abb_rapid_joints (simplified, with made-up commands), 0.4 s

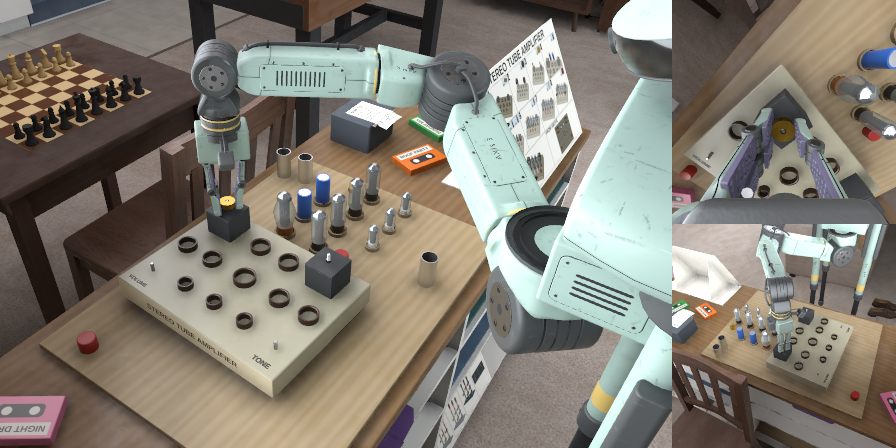R joints 50 109 -90 86 109 -91 80, 783 -51 135, 0 0 -100, -70 -72 0, 25. Torso joints 603. Base. Camera 170 595 785, 40 -67 -62, -84 -54 4
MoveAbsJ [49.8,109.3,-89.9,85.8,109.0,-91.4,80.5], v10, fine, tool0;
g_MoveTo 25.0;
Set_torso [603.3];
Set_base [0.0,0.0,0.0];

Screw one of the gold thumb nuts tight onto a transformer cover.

MoveAbsJ [50.0,110.5,-91.0,86.1,110.6,-90.3,132.8], v20, fine, tool0;
g_MoveTo 14.8;
Set_torso [602.3];
Set_base [-0.1,-0.1,0.0];
